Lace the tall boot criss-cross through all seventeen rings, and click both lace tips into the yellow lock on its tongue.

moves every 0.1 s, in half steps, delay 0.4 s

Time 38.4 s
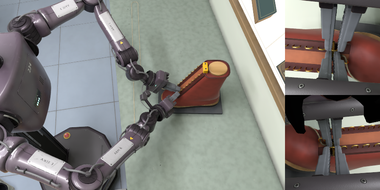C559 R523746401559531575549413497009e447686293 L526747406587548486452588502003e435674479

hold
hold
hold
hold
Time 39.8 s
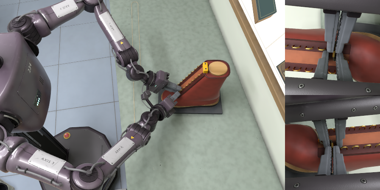C559 R524747401559531575549413497002e448686294 L526747406586548486451587502013e436674478

R496498498 L479488503
R496498489 L474484503
R497498479 L474484503500500500508
R496496476 L482490500
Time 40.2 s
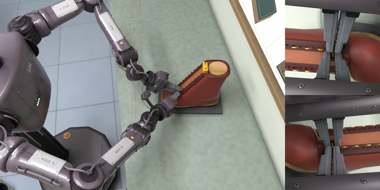C559 R524747401559531575549413497002e448686294 L526747406586549486451587503008e435674479

R497496479 L494496499
R498496481 L498498499500502500500
R498496481 L498498499498504499500
R498496481 L497498501497504501500
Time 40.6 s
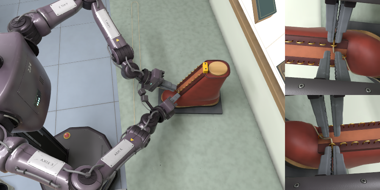C559 R524747399559531574549413497002e447686292 L521744407586549486451587503008e433673482

R499494479 L497496501497506501500
R496494480 L496496498496508500500
R496492480499502502500 L496498500494508499500
R496490485499506511500 L496498498494510499500
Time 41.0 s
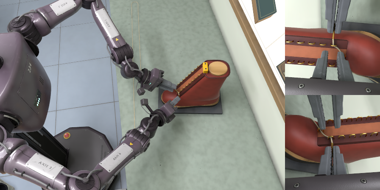C559 R524746395559531575549413497002e446686289 L521744406586548485451587503016e432673483

R494490490500512522500e502478496 L496496496494512499500
R493490492499514529500 L496494489493512501500
R495488493497514528500 L498492481493512501500e506496496
R493490492497514528500 L500488469496508500500e515494488
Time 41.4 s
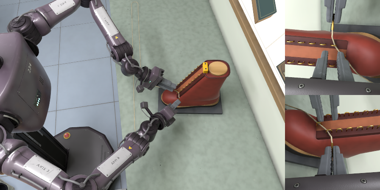C559 R524745390559531574549413497002e444684285 L520743407585548479451587502016e430672485

R493490492499514529500 L503486459498504499500e523498476
R495488493499514529500 L503488459
R493492492497512528500 L501490462
R492492494498512526500 L501494467
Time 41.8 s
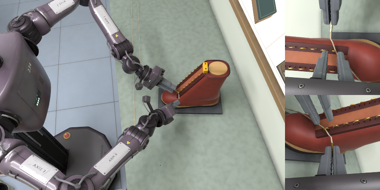C559 R523743388559545567566426491002e444679284 L520742404582547468451587502016e429672486

R494492495498510521500 L500498473
R496494496498506513500 L498498486
L497498496
hold
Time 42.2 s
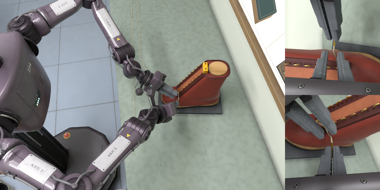C559 R522741387555558561580441484002e445675284 L521740395582546467451587502016e433671481

hold
L500500496499502502496
L504502493497502501500
L506504492496502500500
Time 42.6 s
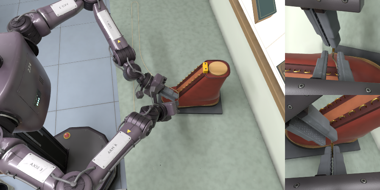C559 R521740386552563558583448482002e445673285 L521740392582547467451587502016e435672479

L506506492497502501500
L507504495
L504502496
L501500498
hold
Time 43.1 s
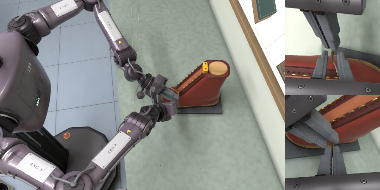C559 R521740386552563558583448482002e445673285 L522741391581547465451587502016e436673478

L497498501498500499488
hold
L498498499500500500500
hold
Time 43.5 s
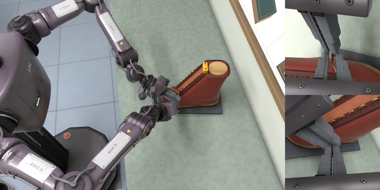C559 R521740386552563558583448482002e445673285 L524742390581547464450587501012e437673477

hold
R497498501500500500510
hold
hold
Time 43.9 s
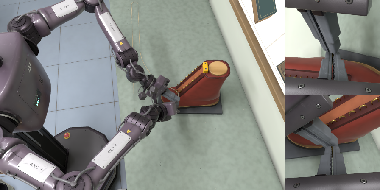C559 R521740386552563558583448482002e445673285 L524742390581546464451587501003e436674477

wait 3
R495496484
R485492459
R481508448500498496500 L497490492497496501500
R483538458500494487500e479522470 L495476475491490500500
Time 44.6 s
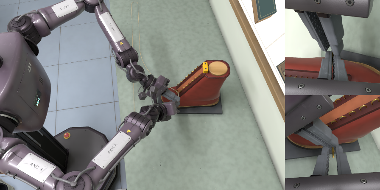C559 R521740386552563558583448482012e445673285 L524742390581546464451587501003e436673477

R487546473501490480500e487526482 L496464467484486501500e513500482
R492526489503488477500 L502458470479488501500e510500485
R496510496502488474500 L505452473477490502500e506502492
R494504499502488474500 L505448480475488501500e505500494
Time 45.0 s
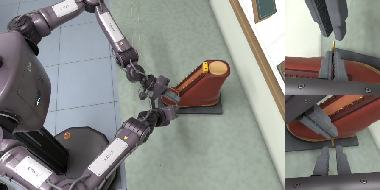C559 R519741379553562558583447482012e441673279 L524741389581546465450587499003e437674477

R494504499502488474500 L509442487476488499500
R495506497502486474500 L511438492478490500500
R497506496502486474500 L513436502477490502500
R496504498502488474500 L514434512475490501500
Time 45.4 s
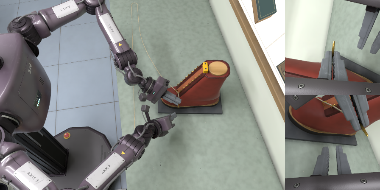C559 R518747376556554563575435487012e438678275 L524734383584542466450585484003e438674475

R494504499500490478500 L516432522475488501500
R495502497500492482500 L516430530478488500500e490488515
R496500498501494489500 L505444538485494499500
L488472546498502499500
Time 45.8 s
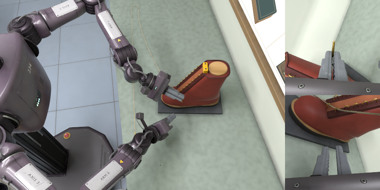C559 R517749375559540570560420494012e437682273 L527719381587536466452579462003e438673475

R497500501501500498500 L476490557508508497500
L470496572515510496500
L469502583521510499500e443490552
R499496502 L471510588525508499500e444486545
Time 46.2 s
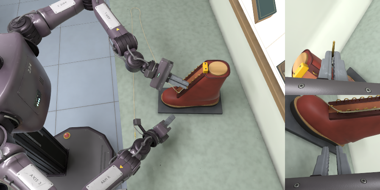C559 R516750374559531574549413498012e436685273 L530705387589531467455572447003e434671480

R500496504 L480522589530504502500
R500494509 L490534582532500503500
R501488516 L498546575534498504500
R500486522 L504558572534496504500
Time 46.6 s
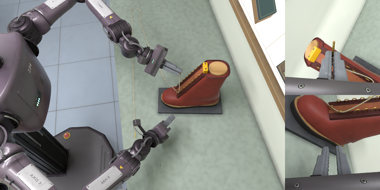C559 R516750374559531574549413497012e436685273 L525705402587534465453578458003e422670492

R500484527 L509568567532494503500
R500480531 L510578561530494502500e508508493
R501476538 L513582549525494499500e521512490
R503476544e523492530 L516588535521496497500e526520484
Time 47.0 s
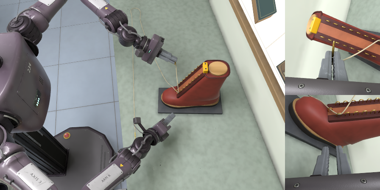C559 R517749377560531574548413497012e437685275 L522712421586543473451585478003e413669498

R503476551e525492535 L528586521516496499500e541526471
R508478555e525496539 L548574506510496498500e554526460
R511484555 L543548486
R511488550 L515512461502500501500
